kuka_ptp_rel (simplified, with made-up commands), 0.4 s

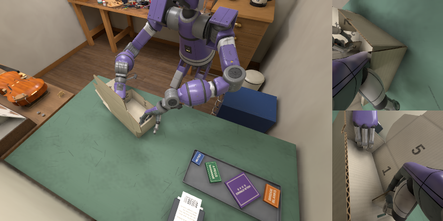R joints 62 33 -36 100 36 -53 -7, 614 -123 41, 39 -3 -92, 70 66 27, 0, tips 15 37 106, 19 50 109, 6 45 62, -10 43 56. L joints 105 39 -94 89 69 -38 -63, 634 107 33, 72 16 -68, 14 92 36, 64, tips 15 -7 124, 21 -83 125, 4 -88 125, -13 -88 121. Torso joints 399. Base. Camera 933 406 747, -50 -33 -80, -55 83 0

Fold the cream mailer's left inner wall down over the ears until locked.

R: PTP_REL {A1 0.07, A2 -0.11, A3 -0.06, A4 -0.20, A5 -0.01, A6 0.03, A7 -0.06}
L: PTP_REL {A1 -1.31, A2 0.48, A3 -0.05, A4 0.08, A5 -3.21, A6 2.74, A7 -0.48}
L: GRIP(66.4)
L: SET_index({index_x -0.1, index_y -2.9, index_z 0.0})
